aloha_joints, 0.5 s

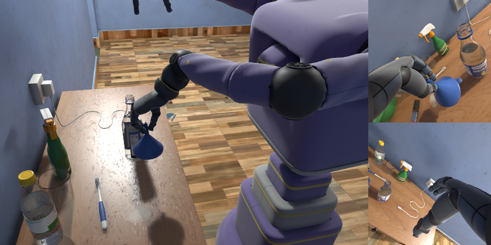R joints 111 43 -71 101 75 -97 55, 532 -213 447, 0 0 -100, 100 0 0, 83, tips 17 -11 104, 26 92 107, 7 92 107. L joints 99 22 -100 90 56 -70 78, 595 79 205, 0 1 -100, -100 -1 0, 4, tips 17 -29 105, 26 -48 107, 7 -48 107. Torso joints 345. Camera 640 724 640, -19 -81 -55, -98 21 2
[1.722, 0.390, -1.748, 1.579, 0.975, -1.219, 1.354, 0.05, 0.017, -0.029, 0.105, 0.026, -0.048, 0.107, 0.007, -0.048, 0.107, 1.936, 0.750, -1.237, 1.767, 1.312, -1.688, 0.956, 1.00, 0.017, -0.011, 0.104, 0.026, 0.092, 0.107, 0.007, 0.092, 0.107, 0.345]

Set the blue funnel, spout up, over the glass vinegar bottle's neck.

[1.891, 0.254, -1.629, 1.406, 1.178, -1.358, 1.211, 0.00, 0.018, -0.035, 0.104, 0.026, -0.045, 0.105, 0.007, -0.046, 0.106, 1.938, 0.749, -1.237, 1.767, 1.313, -1.689, 0.957, 1.00, 0.017, -0.011, 0.104, 0.026, 0.092, 0.107, 0.007, 0.092, 0.107, 0.345]
